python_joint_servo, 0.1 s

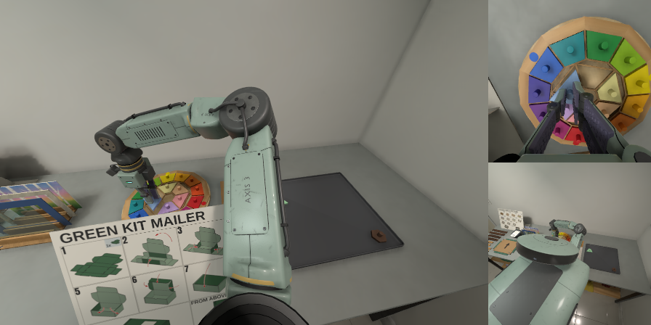R joints -1 120 -106 96 119 -73 173, 585 387 871, 0 0 -100, 100 10 0, 10. Torso joints 614. Base. Camera 241 10 1354, 76 10 -64, 12 -99 0
arm.servo_j([-0.013, 2.090, -1.841, 1.678, 2.077, -1.282, 3.016])
arm.gripper.move(0.010)
torso.move(0.614)
base.move(0.000, 0.000, 0.000)

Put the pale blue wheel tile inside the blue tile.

arm.servo_j([-0.012, 2.082, -1.846, 1.682, 2.068, -1.276, 3.015])
arm.gripper.move(0.000)
